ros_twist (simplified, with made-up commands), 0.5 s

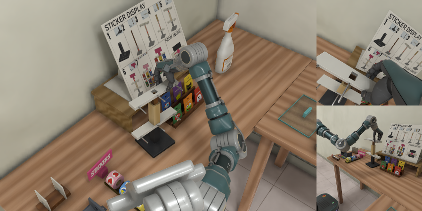R 423 -615 305, 5 9 -99, 95 -31 2, 32, tips 15 22 124, 23 69 126, 7 69 125, -10 42 56, -22 42 51. Base. Camera -68 234 1209, 36 -59 -72, -86 -51 -1

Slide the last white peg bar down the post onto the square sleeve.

twist: {linear: {x: 0.002, y: 0.000, z: -0.027}, angular: {x: 0.00, y: 0.00, z: 0.00}}
gripper: {position: 0.017}
thumb: {thumb_x: 0.000, thumb_y: 0.000, thumb_z: 0.000}
index: {index_x: 0.000, index_y: 0.000, index_z: 0.000}
middle: {middle_x: 0.000, middle_y: 0.000, middle_z: 0.000}
ring: {ring_x: 0.000, ring_y: 0.000, ring_z: 0.000}
little: {little_x: 0.000, little_y: 0.000, little_z: 0.000}
cmd_vel: {linear: {x: 0.000, y: 0.000}, angular: {z: 0.000}}
